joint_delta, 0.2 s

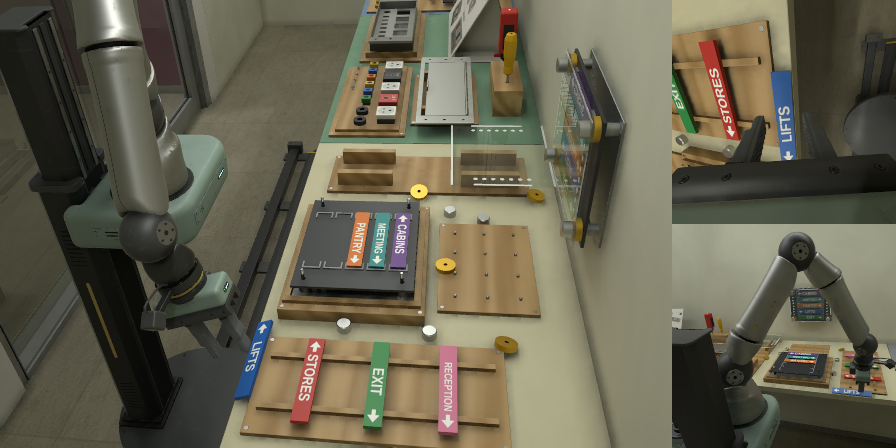R joints 59 30 -6 122 49 28 -18, 298 -382 62, 34 0 -94, -94 0 -34, 41. Torso joints 538. Base. Camera 606 -1045 786, -15 79 -59, 99 14 -7

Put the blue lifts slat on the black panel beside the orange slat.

R501501500499500501500500 B500541500
